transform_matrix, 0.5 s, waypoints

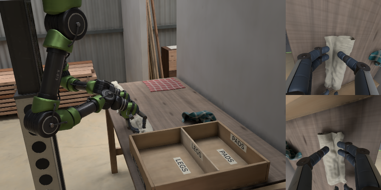R 367 -119 62, 41 -2 -91, -91 3 -41, 20, tips 0 -19 146, 12 18 146, -12 18 146. L 360 66 57, 39 1 -92, 92 0 39, 20, tips 0 19 145, 12 -18 147, -12 -18 146. Base. Camera 96 -1283 685, 23 91 -35, 96 -26 -4
right matrix: -0.040 -0.913 0.407 0.367 -0.999 0.033 -0.023 -0.119 0.008 -0.407 -0.913 0.062; gripper: 0.020; thumb: 0.000 -0.019 0.146; index: 0.012 0.018 0.146; middle: -0.012 0.018 0.146
left matrix: 0.000 0.921 0.391 0.360 1.000 -0.003 0.007 0.066 0.007 0.391 -0.921 0.057; gripper: 0.020; thumb: 0.000 0.019 0.145; index: 0.012 -0.018 0.147; middle: -0.012 -0.018 0.146
base: 0.000 0.000 0.000

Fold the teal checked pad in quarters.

right matrix: -0.039 -0.968 0.250 0.359 -0.999 0.036 -0.017 -0.118 0.007 -0.250 -0.968 0.080; thumb: 0.000 -0.020 0.146; middle: -0.012 0.018 0.147
left matrix: 0.001 0.972 0.235 0.356 1.000 -0.003 0.008 0.064 0.008 0.235 -0.972 0.078; thumb: 0.000 0.020 0.146
